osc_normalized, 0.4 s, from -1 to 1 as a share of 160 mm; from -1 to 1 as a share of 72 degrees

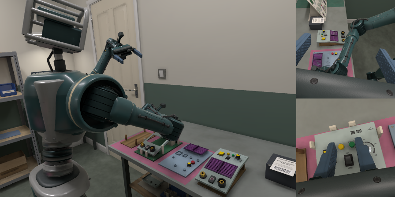R 589 -7 109, 70 1 -71, 1 -100 0, 32. L 423 66 541, -7 -90 -43, -97 17 -19, 110. Base. Camera -222 -725 547, 67 71 -22, 71 -70 -7

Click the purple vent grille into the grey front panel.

[0.063, -0.531, 0.004, -0.004, 0.034, 0.002, 0.43, 0.000, 0.000, 0.000, 0.000, 0.000, 0.000, -1.00, 0.000, 0.000, 0.000]
